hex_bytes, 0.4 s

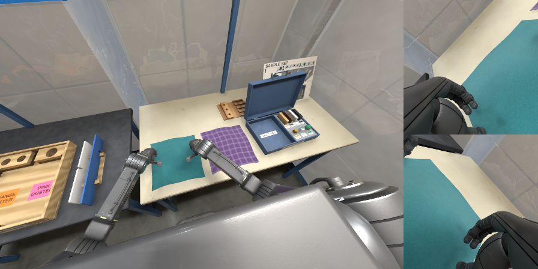R -41 680 360, 0 100 1, -44 -1 90, 27, tips 12 19 104, 20 59 105, 5 59 105, -8 34 56, -18 33 50. L -259 682 312, 0 100 1, 14 1 -99, 27, tips 13 -19 105, 20 -59 105, 5 -59 106, -8 -34 55, -18 -33 50. Base. Head -15 55. Camera 1542, 0 82 57, 100 0 0

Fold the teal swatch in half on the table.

7FD81B90980B8007FFA8B8008008008008008008008008008008008008008008007FD7F19057F57F57D7A9A800800800800800800800800800800800800800800800800800800800800
